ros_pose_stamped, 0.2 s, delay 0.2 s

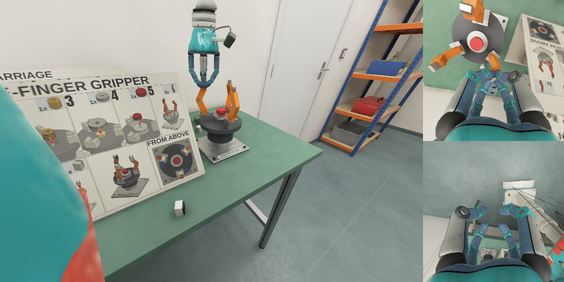R 398 -325 322, 0 0 -100, -67 75 0, 33, tips 0 -23 123, 23 0 123, 0 23 123, -23 0 123. L 449 393 232, 0 4 -100, -73 -68 -3, 8, tips 0 10 124, 9 0 123, 0 -12 124, -10 0 124. Base. Head 44 33. Camera 140 62 319, 60 58 -54, 70 -72 0
right_pose: {position: {x: 0.3976, y: -0.3250, z: 0.3222}, orientation: {x: 0.356, y: -0.935, z: 0.002, w: 0.002}}
right_gripper: {position: 0.0326}
right_thumb: {thumb_x: 0.0000, thumb_y: -0.0229, thumb_z: 0.1234}
right_index: {index_x: 0.0231, index_y: 0.0000, index_z: 0.1231}
right_middle: {middle_x: 0.0000, middle_y: 0.0231, middle_z: 0.1233}
right_ring: {ring_x: -0.0228, ring_y: 0.0000, ring_z: 0.1231}
left_pose: {position: {x: 0.4491, y: 0.3934, z: 0.2321}, orientation: {x: -0.918, y: 0.396, z: 0.010, w: 0.019}}
left_gripper: {position: 0.0081}
left_thumb: {thumb_x: 0.0000, thumb_y: 0.0096, thumb_z: 0.1240}
left_index: {index_x: 0.0091, index_y: 0.0000, index_z: 0.1230}
left_middle: {middle_x: 0.0000, middle_y: -0.0119, middle_z: 0.1244}
left_ring: {ring_x: -0.0096, ring_y: 0.0000, ring_z: 0.1244}
base: {forward: 0.0000, left: 0.0000, turn_left: 0.000}
head: {pan: 0.769, tilt: 0.576}

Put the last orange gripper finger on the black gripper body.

right_pose: {position: {x: 0.3979, y: -0.3248, z: 0.3222}, orientation: {x: 0.356, y: -0.935, z: 0.002, w: 0.002}}
right_gripper: {position: 0.0327}
right_thumb: {thumb_x: 0.0000, thumb_y: -0.0224, thumb_z: 0.1232}
right_index: {index_x: 0.0228, index_y: 0.0000, index_z: 0.1231}
right_middle: {middle_x: 0.0000, middle_y: 0.0232, middle_z: 0.1233}
left_pose: {position: {x: 0.4493, y: 0.3929, z: 0.2297}, orientation: {x: -0.918, y: 0.396, z: 0.011, w: 0.019}}
left_gripper: {position: 0.0240}
left_thumb: {thumb_x: 0.0000, thumb_y: 0.0183, thumb_z: 0.1229}
left_index: {index_x: 0.0185, index_y: 0.0000, index_z: 0.1229}
left_middle: {middle_x: 0.0000, middle_y: -0.0193, middle_z: 0.1233}
left_ring: {ring_x: -0.0190, ring_y: 0.0000, ring_z: 0.1232}
